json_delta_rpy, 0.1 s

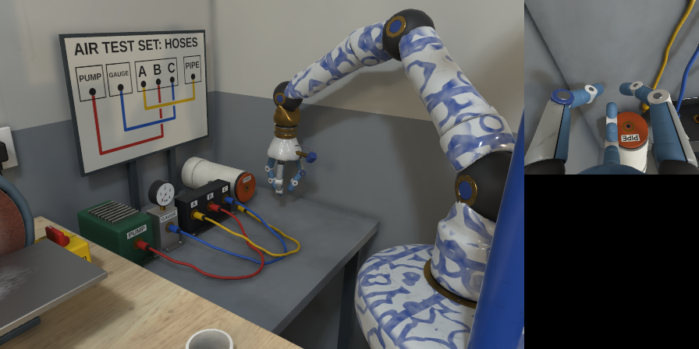R 607 26 68, 6 0 -100, 27 96 1, 28, tips 0 -22 146, 19 11 147, -19 11 146. Base. Camera -265 607 506, 80 -48 -36, -51 -86 1

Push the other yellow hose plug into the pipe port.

{"arm": {"position": {"x": -6.2, "y": 4.2, "z": 3.7}, "rotation": {"roll": 0.3, "pitch": -2.5, "yaw": 1.0}}}
